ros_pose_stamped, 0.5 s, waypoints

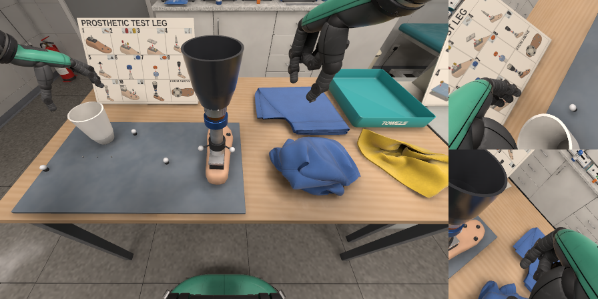R 419 -129 1105, 0 0 -100, 97 26 0, 24, tips 15 20 124, 15 74 125, 6 44 74, -10 40 66, -22 39 59. L 567 393 985, -1 0 -100, -84 54 0, 96, tips 15 17 120, 21 -111 121, 4 -111 123, -13 -112 119, -28 -108 100. Base. Head 0 42. Camera 148 1 1266, 63 0 -77, 0 -100 0
right_pose: {position: {x: 0.4188, y: -0.1292, z: 1.1054}, orientation: {x: -0.607, y: -0.794, z: -0.001, w: 0.001}}
right_gripper: {position: 0.0244}
right_thumb: {thumb_x: 0.0150, thumb_y: 0.0195, thumb_z: 0.1241}
right_index: {index_x: 0.0150, index_y: 0.0743, index_z: 0.1252}
right_middle: {middle_x: 0.0062, middle_y: 0.0436, middle_z: 0.0740}
right_ring: {ring_x: -0.0097, ring_y: 0.0404, ring_z: 0.0655}
right_little: {little_x: -0.0216, little_y: 0.0392, little_z: 0.0591}
left_pose: {position: {x: 0.5665, y: 0.3931, z: 0.9854}, orientation: {x: 0.481, y: -0.877, z: -0.001, w: 0.003}}
left_gripper: {position: 0.0960}
left_thumb: {thumb_x: 0.0149, thumb_y: 0.0170, thumb_z: 0.1200}
left_index: {index_x: 0.0213, index_y: -0.1111, index_z: 0.1215}
left_middle: {middle_x: 0.0037, middle_y: -0.1111, middle_z: 0.1225}
left_ring: {ring_x: -0.0126, ring_y: -0.1116, ring_z: 0.1190}
left_little: {little_x: -0.0281, little_y: -0.1080, little_z: 0.0998}
base: {forward: 0.0000, left: 0.0000, turn_left: 0.000}
head: {pan: 0.000, tilt: 0.732}

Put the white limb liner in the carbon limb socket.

right_pose: {position: {x: 0.4181, y: -0.1294, z: 1.1056}, orientation: {x: -0.608, y: -0.794, z: 0.003, w: 0.002}}
right_gripper: {position: 0.0247}
right_thumb: {thumb_x: 0.0147, thumb_y: 0.0192, thumb_z: 0.1239}
right_index: {index_x: 0.0143, index_y: 0.0742, index_z: 0.1259}
right_middle: {middle_x: 0.0061, middle_y: 0.0432, middle_z: 0.0733}
right_ring: {ring_x: -0.0098, ring_y: 0.0407, ring_z: 0.0649}
right_little: {little_x: -0.0214, little_y: 0.0392, little_z: 0.0592}
left_pose: {position: {x: 0.5691, y: 0.4023, z: 0.9755}, orientation: {x: 0.497, y: -0.868, z: -0.004, w: 0.002}}
left_gripper: {position: 0.0956}
left_thumb: {thumb_x: 0.0147, thumb_y: 0.0172, thumb_z: 0.1199}
left_index: {index_x: 0.0213, index_y: -0.1102, index_z: 0.1211}
left_middle: {middle_x: 0.0037, middle_y: -0.1111, middle_z: 0.1226}
left_little: {little_x: -0.0278, little_y: -0.1091, little_z: 0.0994}
base: {forward: -0.0001, left: 0.0000, turn_left: 0.000}
